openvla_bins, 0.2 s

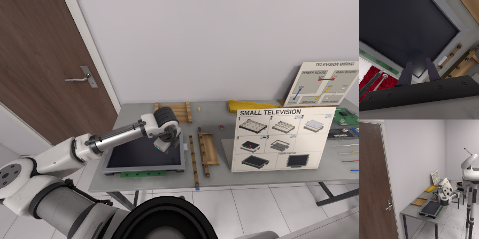R -48 126 597, -2 56 83, 58 -67 47, 34. Base. Camera 625, 0 -70 -72

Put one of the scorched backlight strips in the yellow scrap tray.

161 125 136 139 152 166 78 128 128 128
